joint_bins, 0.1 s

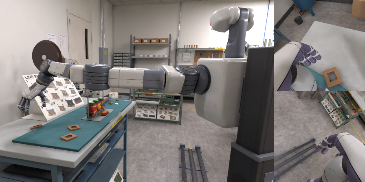R joints 100 81 -68 118 84 -88 37, 464 -365 1128, 1 -1 -100, 100 0 1, 66, tips 15 6 125, 24 87 126, 6 87 126, -9 40 66, -21 39 60. L joints 110 84 -107 50 65 -74 86, 406 855 981, 31 -5 -95, 35 -92 16, 68, tips 15 -5 124, 21 -88 126, 4 -88 125, -12 -89 121, -27 -88 110. Torso joints 650. Base. Camera -536 613 1223, 94 -29 -18, -29 -96 2

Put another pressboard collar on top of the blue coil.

129 128 129 130 128 127 129 176 128 128 128 128 128 128 128 128 128 128 128 128 128 128 128 128 129 128 128 128 129 127 181 128 128 128 128 128 128 128 128 128 128 128 128 128 128 128 128 129 127 128
